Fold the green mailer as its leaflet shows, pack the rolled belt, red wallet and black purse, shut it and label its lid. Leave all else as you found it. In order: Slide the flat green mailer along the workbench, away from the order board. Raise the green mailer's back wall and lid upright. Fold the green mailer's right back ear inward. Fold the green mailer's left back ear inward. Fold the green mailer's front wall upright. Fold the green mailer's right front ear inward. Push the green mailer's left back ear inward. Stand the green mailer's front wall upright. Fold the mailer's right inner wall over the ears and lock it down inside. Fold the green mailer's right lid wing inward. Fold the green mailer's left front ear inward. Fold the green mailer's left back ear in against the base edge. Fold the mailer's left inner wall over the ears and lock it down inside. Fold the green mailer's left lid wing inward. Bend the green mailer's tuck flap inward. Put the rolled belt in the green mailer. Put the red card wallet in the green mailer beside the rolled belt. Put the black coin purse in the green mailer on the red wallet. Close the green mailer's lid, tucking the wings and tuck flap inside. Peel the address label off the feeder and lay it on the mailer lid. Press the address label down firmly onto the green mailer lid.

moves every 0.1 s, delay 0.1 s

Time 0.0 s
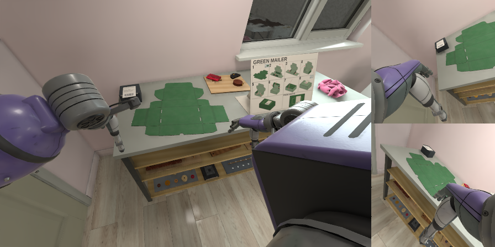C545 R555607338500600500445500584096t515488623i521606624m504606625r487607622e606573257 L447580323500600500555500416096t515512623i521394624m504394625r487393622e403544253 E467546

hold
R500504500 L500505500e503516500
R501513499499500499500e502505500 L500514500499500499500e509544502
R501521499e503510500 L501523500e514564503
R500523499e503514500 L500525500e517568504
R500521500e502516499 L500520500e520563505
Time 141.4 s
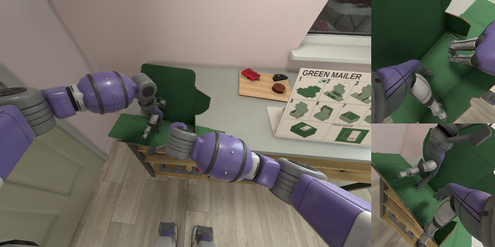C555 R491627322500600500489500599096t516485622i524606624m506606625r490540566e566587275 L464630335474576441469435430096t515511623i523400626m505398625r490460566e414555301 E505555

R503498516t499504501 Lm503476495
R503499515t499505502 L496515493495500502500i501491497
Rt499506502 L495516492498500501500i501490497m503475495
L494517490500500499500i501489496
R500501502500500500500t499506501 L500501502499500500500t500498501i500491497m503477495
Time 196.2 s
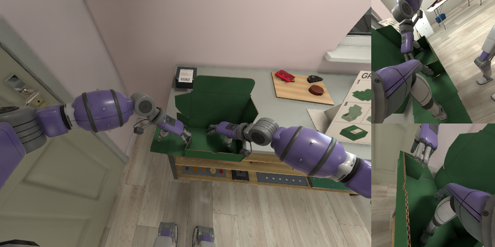C555 R539640329498600503428496569096t515486621i524605624m506608625r490541566e605570260 L489633326493600495401493511096t515512623i523395625m506393625r490460566e412561295 E505555

L519500493494509501500m501500500
L519500488494507501500m501501500
Rt499500500m500488503 L507501494498502501500i501497499
Rt500501500 L492501506503496500500m500501500
L481500511506492499500i501497499
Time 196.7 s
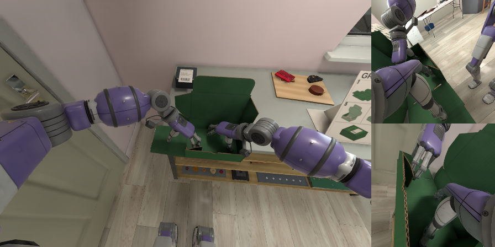C555 R538640329498600503428496569096t514484621i524605624m507607625r490541566e605570260 L496633323490599490403493522096t515512623i523395624m507393625r490460566e417563298 E505555

L477500507506489499500
L479501502506487499500e473492486
L482501498505487499500
L485500496503488499500i500501500
Rt501500500 L487501494501489499500
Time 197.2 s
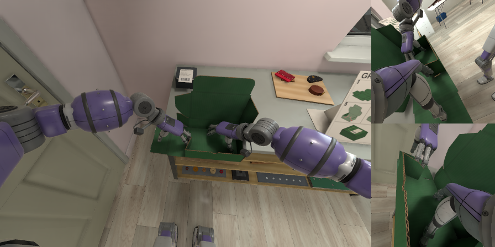C555 R538640329497600503428496569096t514484620i524605624m506607625r490541566e605570260 L485633325493600498400493500096t515512623i524393624m506393625r490460566e405560290 E505555

L492501496501493499500
L497501498
hold
Rm501487503 L500500501
hold
Rt501500500 L498500501500499500500
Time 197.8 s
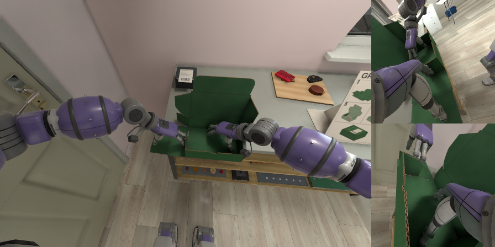C555 R538640329497600503427496569096t514484620i524605624m506607625r490541566e605569260 L482633323494600499401494491096t515512623i524394624m506393625r490460566e402559288 E505555

L491500501500497499500
L482501506501498497500
Rm500488502 L474501519501504496500
L470501531500508497500
L475500539500507499500
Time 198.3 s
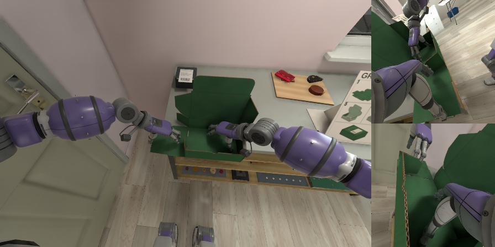C555 R539640329497600504428496569096t515484620i524605624m506607625r490541566e605569260 L474633329498600500400498493096t515512623i524394624m506393625r490460566e399558286 E505555

L481500540500504501500
Rm500488502 L487500533500502502500
L491500526500500502500
L496501520499496502500
L500501520498491501500
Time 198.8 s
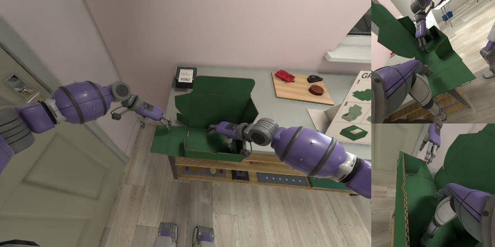C555 R538640329497600504427496569096t515484620i524605624m506606625r490541566e605569259 L465633346497600499400497498096t515512623i524394624m506393625r490460566e406559292 E505555

L502502524497486500500
L503503528497484499500e516500512
L507503531497484500500e521500515
L513502531498487500500e526502516
L524502526499492500500e531503517
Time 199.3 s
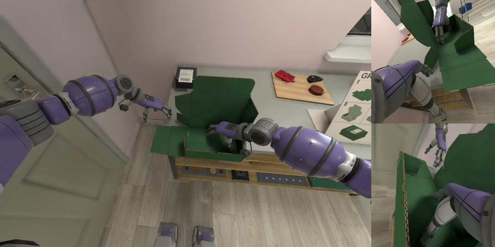C555 R539640329497600503427496569096t515484620i524605624m506606625r490541566e605570260 L467634359499600493404497473096t515512623i524394624m506393625r490460566e416560298 E505555

L532501516e528502514
L534501496
L527500481500502500500
L509499481500507500500
L495499487500511500500
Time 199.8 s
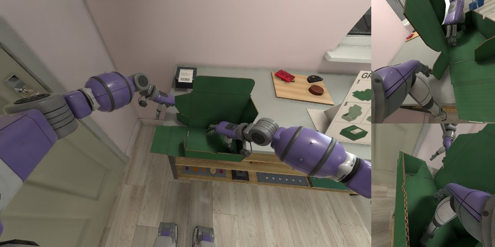C555 R538640329497600503427496569096t515484620i524605624m506606625r490541566e605570260 L482634360499600492404497471096t515512623i524394624m506393625r490460566e421560301 E505555

L489500491500513500500
Rm500488502 L488500492500514500500
L488499491500514500500
L491499487501511499500
L495500476503504499500
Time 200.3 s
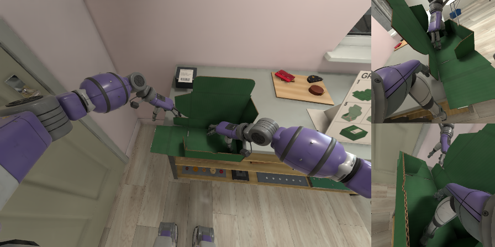C555 R538640329497600503427496569096t515484620i524605624m506606625r490541566e605570260 L476633355497600494400497494096t515512623i524394624m506393625r490460566e418561299 E505555

L500500467504497499500i500501500e466495481
L508499463503492499500
L516499466503489499500
L522500472502488499500i500501500
L525501477501487498500i500503501
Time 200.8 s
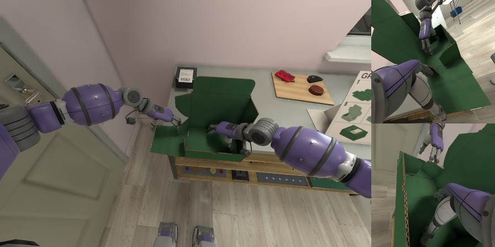C555 R539640329497600503427496569096t515484620i524605624m506606625r490541566e605570260 L480633338499600500401499484096t515512623i523396624m506393625r490460566e405559291 E505555

L525501483500486497500i500505502
L524501488500487497500i500501501
L522502493502487497500i500497500
L521502496504487498500i501495499
L519502498505488499500m501499500
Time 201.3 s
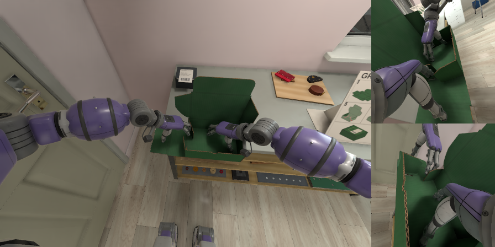C555 R538640329497600503427496569096t515484620i524605624m506606625r490541566e605570260 L492634331503600503408504460096t515512623i523396625m506394625r490460566e406564288 E505555

L518502500505488499500
L517503502506488500500m501498500
L516502504507489501500
Rm501488502 L514502505507490502500m500498500
L509501505504494501500
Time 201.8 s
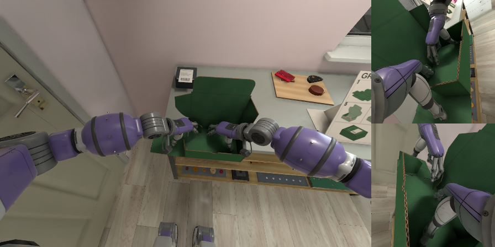C555 R538640329497600503427496569096t515484620i524605624m506606625r490541566e605570260 L501635332501599514419509442096t515512623i524395624m507394626r490460566e413576284 E505555

L500500501500500500500
L490499497496506499500
L484499496494511499500
L482499498493513500500m499499499
L481499501493514500500
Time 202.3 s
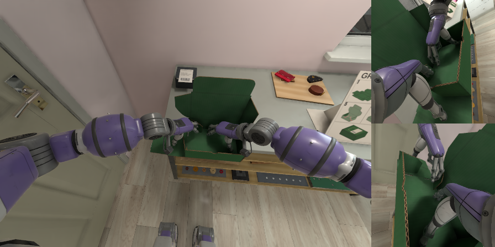C555 R539640329498600503428496569096t515484620i524605624m507606625r490541566e605570260 L498634331503599510415507448096t515512623i524395625m507393626r490460566e409569286 E505555

L481498503493514501500
L480498504495513502500m499500500e492474513
L479498506497513502500
Rm500488503 L479499509498512502500m500501500
L481498510498509501500
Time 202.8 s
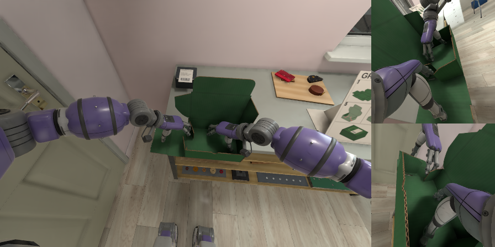C555 R538640329497600503428496569096t515484620i524605624m507606625r490541566e605569259 L487633333501600501405502470096t515512623i524395625m506393625r490460566e404558291 E505555

L481498506499506500500
L482498500501501499500
L483498492502493497500
Rm500488502 L484497485502487495500
L485495482502485493500
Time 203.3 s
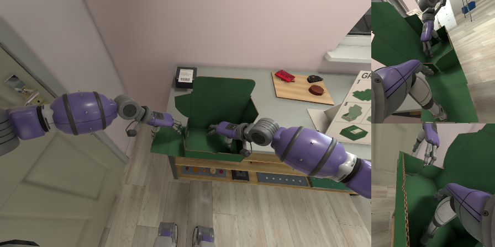C555 R538640329497600504427496569096t515484620i524605624m506606625r490541566e605569259 L477632332504600502405504470096t515512623i524395625m506394625r490460566e396555284 E505555

Rt500500501 L486495483502486493500
Rm500488502 L489496486501489495500
L492498490501492497500
Rt500501500 L497499496
hold
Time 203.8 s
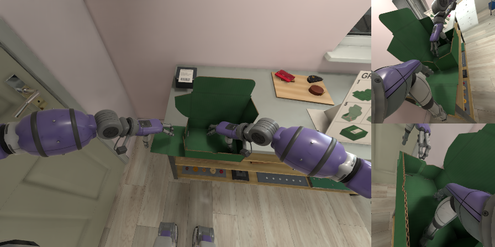C555 R538640329497600503427496569096t514483621i524605624m506606625r490541566e605569260 L472630325512599507414514452096t515512623i524395625m506394625r490460566e389554274 E505555

hold
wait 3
L501501500
L501501499
hold
hold
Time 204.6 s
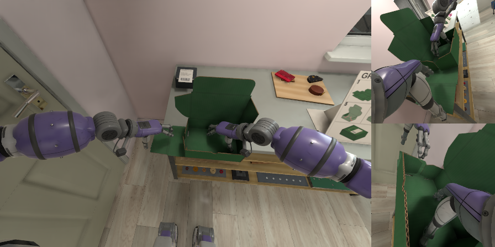C555 R538640329497600503427496569096t514484620i524605624m506606625r490541566e605569260 L472630325512599507413514452096t515512623i524395625m506394625r490460566e389554274 E505555

hold
hold
hold
hold
hold
Rm500489502
hold
hold
Rt501500500
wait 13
Rm501488502
hold
hold
hold
hold
hold
hold
Rt500501500
Rm500489502
hold
Rt500499500
hold
hold
Rt500500501
Rt500501500
hold
hold
hold
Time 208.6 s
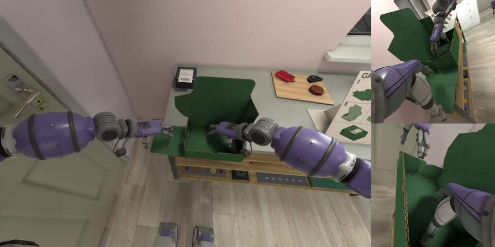C555 R538640329497600503428496569096t515484620i524605624m506607625r490541566e605569260 L472630325512599507414514452096t515512623i524395625m506394625r490460566e389554274 E505555

hold
L499499495502497497500t500490502i500505501m500506501
Rm500488502 L498498488504493494500t500484502i500510501m500511501
L497498481505491492500t500483501i500512500m500513500
L497497478507490491500t500488500i500507499m500511500
L497496478507490491500t500490500i500508499m500512500
